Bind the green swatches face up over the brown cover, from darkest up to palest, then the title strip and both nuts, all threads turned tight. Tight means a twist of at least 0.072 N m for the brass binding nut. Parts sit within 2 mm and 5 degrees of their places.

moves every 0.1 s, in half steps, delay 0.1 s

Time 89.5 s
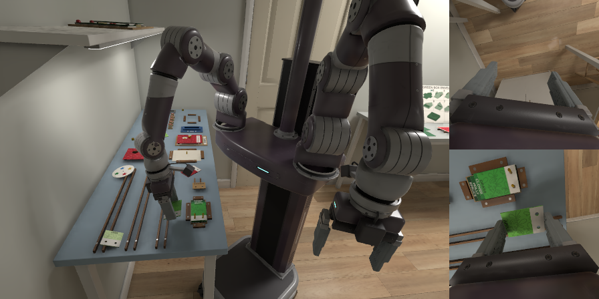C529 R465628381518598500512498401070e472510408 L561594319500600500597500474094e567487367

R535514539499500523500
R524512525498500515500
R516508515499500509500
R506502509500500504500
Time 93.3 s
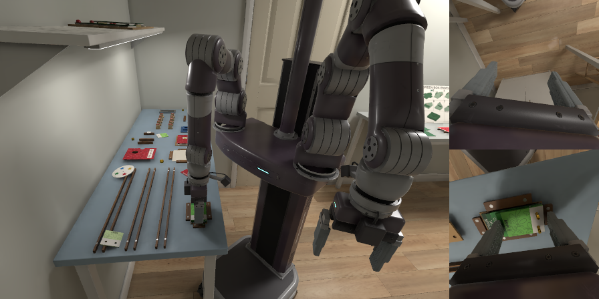C529 R483640391499600499514499401081e487514402 L561594319500600500597500474094e567486367

R501470503
R495452508498504499500
R485444519500510500481
R471448538500520500500
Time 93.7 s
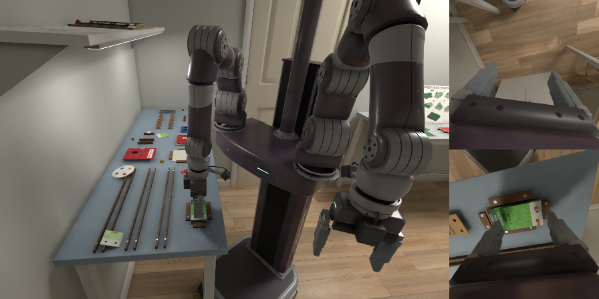C529 R482633392499600498511498401081e487509406 L561594318500600500597500474094e567486367

R457458556500530500500
R441476578501544498500
R429492597501554498500
R422500607502558501500
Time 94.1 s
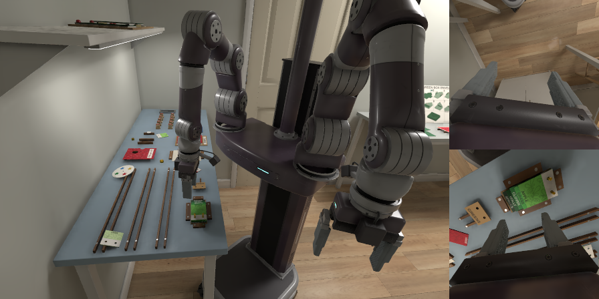C529 R472626404500600498486498401062e482501417 L561594319500600500597500474094e567486367

R424500613502560501500
R427502615502562501500
R430502617502560501500
R431502620502560501500
